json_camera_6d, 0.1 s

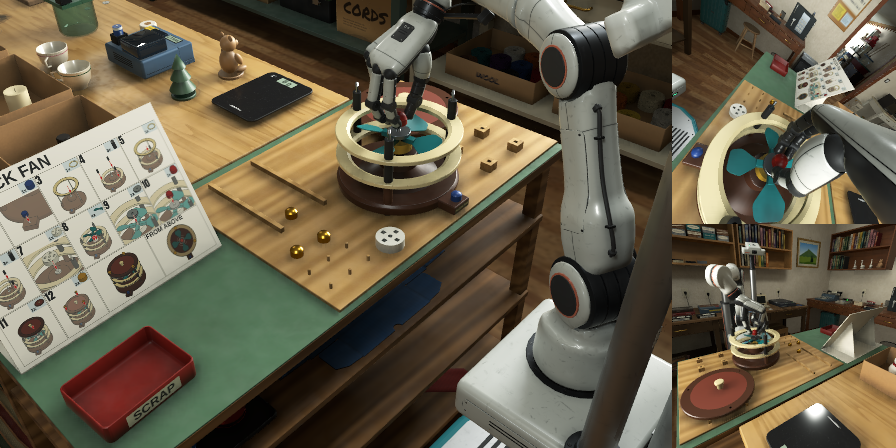R 130 -220 1419, 3 78 63, -81 38 -44, 21, tips 21 45 176, 34 86 177, 9 88 177, -15 61 79, -31 59 72. Base. Camera 883, -3 -78 -62
{"arm": {"position": [0.130, -0.220, 1.419], "rotation": [0.579, 0.499, -0.645, -0.815, 0.382, -0.436], "gripper": 0.021, "thumb": [0.021, 0.045, 0.176], "index": [0.034, 0.086, 0.177], "middle": [0.009, 0.088, 0.177], "ring": [-0.015, 0.061, 0.079], "little": [-0.031, 0.059, 0.072]}, "base": [0.000, 0.000, 0.000]}

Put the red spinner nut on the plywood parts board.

{"arm": {"position": [0.127, -0.225, 1.414], "rotation": [0.579, 0.498, -0.645, -0.815, 0.382, -0.436], "gripper": 0.006, "thumb": [0.021, 0.052, 0.174], "index": [0.033, 0.083, 0.177], "middle": [0.009, 0.083, 0.176], "ring": [-0.014, 0.060, 0.079], "little": [-0.031, 0.059, 0.072]}, "base": [0.000, 0.000, 0.000]}
